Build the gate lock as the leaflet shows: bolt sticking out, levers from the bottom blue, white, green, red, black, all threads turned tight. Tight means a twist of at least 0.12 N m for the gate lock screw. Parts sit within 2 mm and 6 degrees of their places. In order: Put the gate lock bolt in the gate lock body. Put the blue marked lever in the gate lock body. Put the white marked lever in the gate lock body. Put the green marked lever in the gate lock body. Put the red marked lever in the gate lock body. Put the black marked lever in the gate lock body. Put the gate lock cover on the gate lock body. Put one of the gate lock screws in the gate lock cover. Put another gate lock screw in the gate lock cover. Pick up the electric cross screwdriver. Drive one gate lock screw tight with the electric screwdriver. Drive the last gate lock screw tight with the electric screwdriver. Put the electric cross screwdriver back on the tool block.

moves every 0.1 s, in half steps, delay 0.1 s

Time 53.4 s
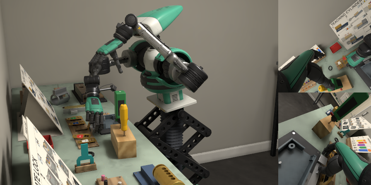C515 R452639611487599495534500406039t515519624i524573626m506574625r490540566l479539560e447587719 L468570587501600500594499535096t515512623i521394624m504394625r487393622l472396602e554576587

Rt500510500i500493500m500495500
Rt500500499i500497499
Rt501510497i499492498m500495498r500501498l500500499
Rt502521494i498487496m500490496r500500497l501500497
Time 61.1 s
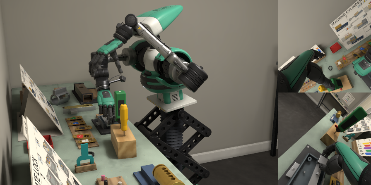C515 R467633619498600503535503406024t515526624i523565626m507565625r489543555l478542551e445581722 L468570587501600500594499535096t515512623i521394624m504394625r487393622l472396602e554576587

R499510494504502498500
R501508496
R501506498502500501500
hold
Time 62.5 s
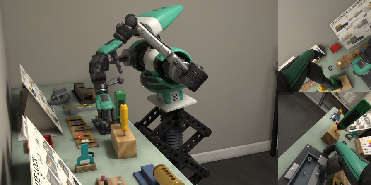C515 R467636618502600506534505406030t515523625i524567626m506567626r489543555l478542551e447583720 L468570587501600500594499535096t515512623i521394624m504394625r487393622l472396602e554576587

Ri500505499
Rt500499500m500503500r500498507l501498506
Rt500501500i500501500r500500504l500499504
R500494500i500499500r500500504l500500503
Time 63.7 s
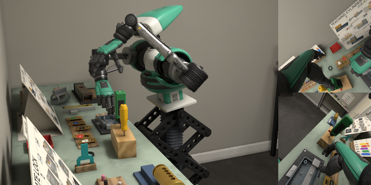C515 R467619618501600506534505406036t515521624i524572625m506573625r490540566l479540559e447575720 L468569587501600500594499535096t515512623i521394624m504394625r487393622l472396602e554576587

R502468501e504468501
R500482500e503478502
R500492500e502490501
hold
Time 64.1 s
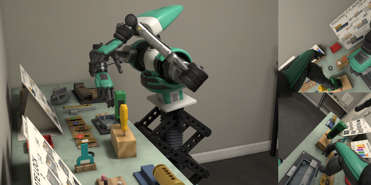C515 R467611618502600506534506406036t515521624i524572625m506573625r490540566l478539560e448569720 L468570587501600500594499535096t515512623i521394624m504394625r487393622l472396602e554576587

hold
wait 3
Li501500500r500508501l500501501
Li502500500m501500500r500538496l502520507
Li502500500m502500500r502563471l505552499
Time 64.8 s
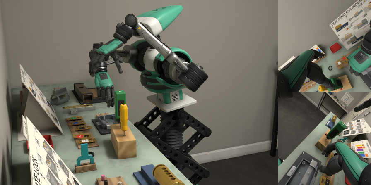C515 R467611618502600506534506406036t515521624i524572625m506573625r490540566l478539560e448568720 L468570587501600500594499535096t515512623i521394624m504394625r488395622l472396602e554576587

Lr502554450l507563471
Lr502528451l505542452
Li501500500r501505472
Ll500500484
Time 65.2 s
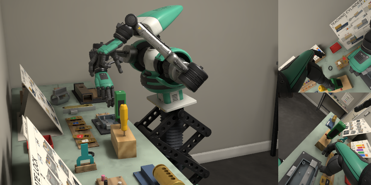C515 R467611618502600506534506406036t515521624i524572625m506573625r490540566l478539560e448568720 L468570587501600500594499535096t515512623i523394624m506394625r490460576l479462579e554576587

Lr500499497l501500498
R498498506500502500500 L497504505t500495501i500508501m500506500r500500499l501500497
R494496515500504500500 L492512512t500489501m500511500r500500499
R485494536500508500500 L481526524t500492501i500507501m500505500
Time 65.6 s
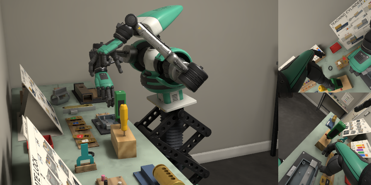C515 R467611618502600506534506406036t515521624i524572625m506573625r490540566l478539560e448568720 L468570587501600500594499535096t515511623i524396625m506395625r490460567l479461562e554576587

R476492559500514500500 L467542538t500495500i500503500m500505500
R468492582499520502500 L454558553t500496501i500503500
R460490596497522501500e457478604 L447570563499500502500t500491501i500505500m500505500r500500498l500500498
R459488603498524499500e465478612 L445574566t500498500i499500500m500501500r500500499l500499500
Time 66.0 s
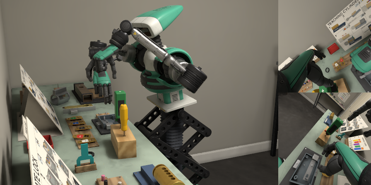C515 R463610628501600506525505403036t515521624i524572625m506573625r490540566l478539560e441566732 L462578593501600500594499535083t515502624i524404626m506403625r490460566l479461560e553577586

R459486605500526500500e476476609 L444576568t500502499i500499500r500500501l500500501
R459488605500526500500e484480611 L442576567r500500501l500500501
R459488605500526500500 L442576567501500503500t500503500
R458488607500526500500 L444576568
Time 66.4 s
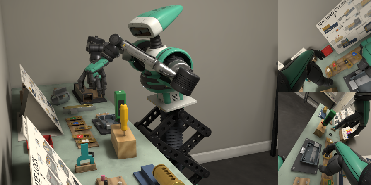C515 R454608649502600504508503400036t515521624i524572625m506573625r490540566l478539560e436562755 L450593607500600499594500535081t515501624i523405626m506405625r490460566l479461560e545580586

R458488607502524501500 L445576566
R458488607502524501500e516496611 L443574565
R458490607500526500500 L443574565501500503500
R456488606500526500500 L446576565e438530516
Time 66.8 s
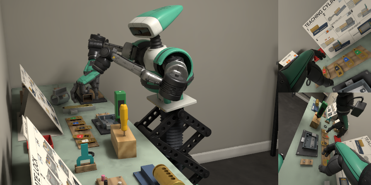C515 R446606670502600503491503400036t515521624i524572625m506573625r490540566l478539560e437561777 L439608620499600500594501535082t515502625i524405626m506404625r490460566l478461560e532586587

R456488606500526500500 L449578560
R458488607502526501500 L458576547499498502500
R459488605502526501500 L474574531
R459488605502526501500e556518587 L488558514
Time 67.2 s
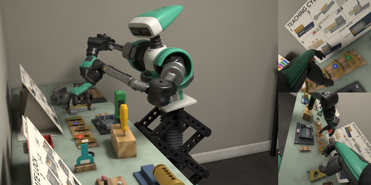C515 R438604691502600501472501404036t515521624i524572625m506573625r490540566l478539560e444564799 L428624632499600500594501535082t515502625i524405626m506404625r490460566l478461560e520593591

R459488605502526501500e561518581 L497540505
R458488607502526501500 L502522501
R458488607500524500500
R456488606500524500500 L500502500
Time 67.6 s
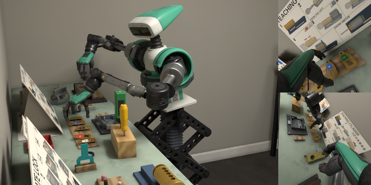C515 R429601712501600501456501410036t515521624i524572625m506573625r490540566l478539560e456569816 L427633634498600499593502536082t515502625i524405626m506404625r490460566l478461560e519596592

R456488606502526501500
R457488604502526501500
R461490602502524501500
R465490593502522501500
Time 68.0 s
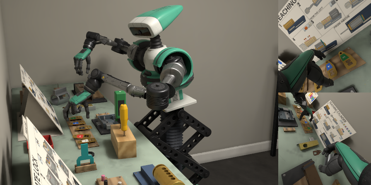C515 R421599733501600500441500420036t515521624i524572625m506573625r490540566l478539560e469575826 L427634634498600499593502536082t515502625i524405626m506404625r490460566l478461560e519596592

R469492576502518501500
R476494556502514501500
R485496536500510500500
R492496522
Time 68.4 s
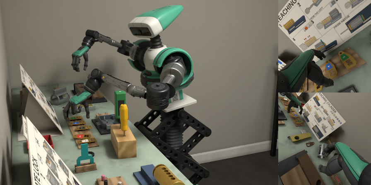C515 R415598749500600500431500428036t515521624i524572625m506573625r490540566l478539560e478578831 L427633634498600499593502536082t515502625i524405626m506404625r490460566l478461560e519596592

hold
hold
hold
hold
hold
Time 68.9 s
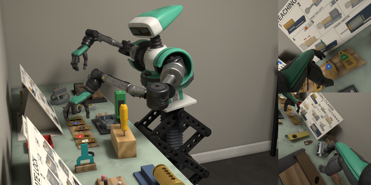C515 R414597751500600500429500429036t515521624i524572625m506573625r490540566l478539560e479579831 L427634634498600499593502536082t515502625i524405626m506404625r490460566l478461560e519596592

L500506500500502500500
L500514500
L498524499500502500500
L498528499499502502500
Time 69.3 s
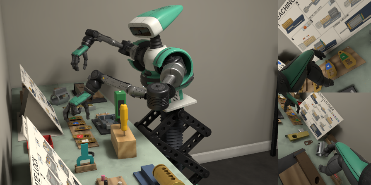C515 R414597751500600500429500429036t515521624i524572625m506573625r490540566l478539560e479579831 L427635634498600499594502535082t515502625i524405626m506404625r490460566l478461560e520597592

L498526499
L500518500
hold
hold
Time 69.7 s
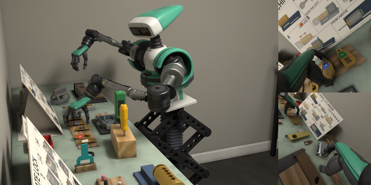C515 R414597751500600500429500429036t515521624i524572625m506573625r490540566l478539560e479579831 L426640634498600499594503534082t515502625i524405626m506404625r490460566l478461560e520599592

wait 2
Lt500498500i500502500m500503500
Lt500496500i500504500m500505500
Li500504500
Lt500496500i500504500m500505500
Lt500496500i500505500m500504500
